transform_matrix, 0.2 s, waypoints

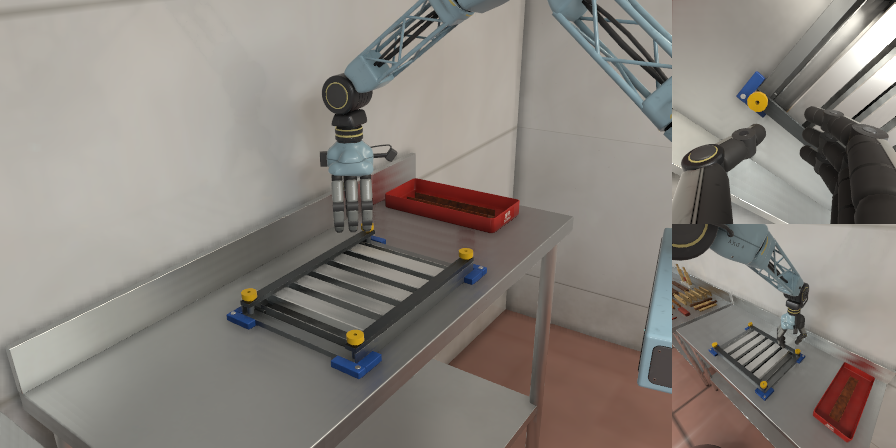R 795 -188 97, -1 3 -100, -49 87 3, 49, tips 0 -37 176, 30 35 178, 0 36 178, -30 35 178. Camera 169 1003 665, 45 -80 -40, -88 -47 -5
matrix: -0.873 -0.487 -0.013 0.795 -0.487 0.873 0.030 -0.188 -0.003 0.033 -0.999 0.097; gripper: 0.049; thumb: 0.000 -0.037 0.176; index: 0.030 0.035 0.178; middle: 0.000 0.036 0.178; ring: -0.030 0.035 0.178

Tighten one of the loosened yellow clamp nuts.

matrix: -0.381 -0.924 -0.030 0.784 -0.925 0.381 0.015 -0.232 -0.003 0.034 -0.999 0.093; index: 0.030 0.035 0.177; ring: -0.030 0.035 0.177
